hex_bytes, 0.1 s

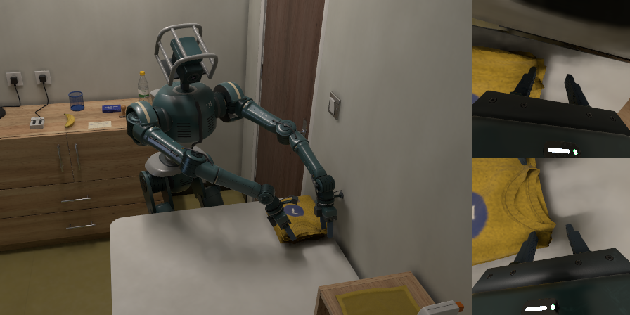R 253 1229 1480, 51 86 -3, 23 -17 -96, 55. L 403 1232 1506, 13 98 -14, 23 -16 -96, 55. Base. Camera 2077, 2 51 86, 100 -3 0

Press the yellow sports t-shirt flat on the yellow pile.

80080080080080080080080080080080080080080B800800800
